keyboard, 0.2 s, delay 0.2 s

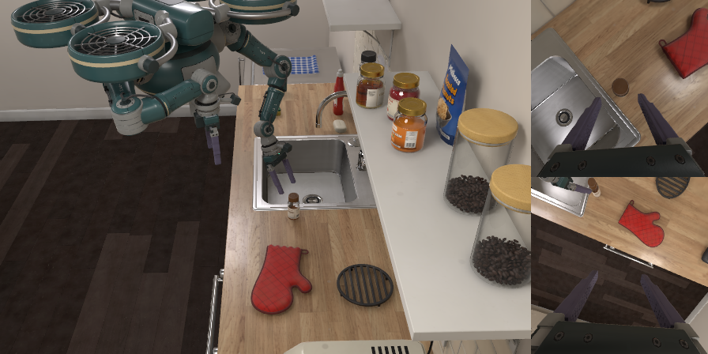R -175 884 1353, 3 100 2, 30 1 -95, 80. L 43 1209 1617, 34 91 -24, -58 0 -82, 68. Camera 1343, -2 59 81, 100 3 0

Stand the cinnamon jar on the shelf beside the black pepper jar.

L> d9 f27 s7
